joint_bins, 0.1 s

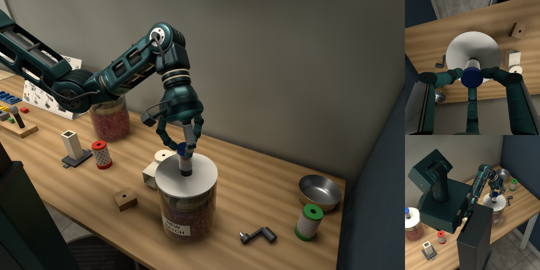R joints 97 41 85 -37 -101 -129, -51 -510 294, -1 -5 -100, 95 30 -3, 37, tips 0 -28 151, 23 13 151, -22 13 151. Torso joints 780. Base. Camera -533 -532 671, 81 -3 -58, -4 -100 0

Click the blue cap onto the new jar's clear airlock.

128 128 126 128 130 129 37 128 129 127 127 127 127 129 127 127 128 128 128 128
